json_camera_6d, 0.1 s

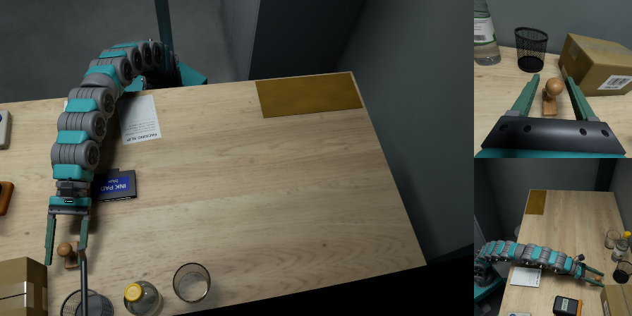R -379 224 817, -4 99 -14, -98 -7 -19, 55. Camera 1808, 7 -45 -89
{"arm": {"position": [-0.379, 0.224, 0.817], "rotation": [0.201, -0.127, -0.971, -0.979, -0.068, -0.194], "gripper": 0.055}}

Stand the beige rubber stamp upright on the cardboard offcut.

{"arm": {"position": [-0.380, 0.224, 0.818], "rotation": [0.201, -0.126, -0.971, -0.979, -0.068, -0.194], "gripper": 0.015}}
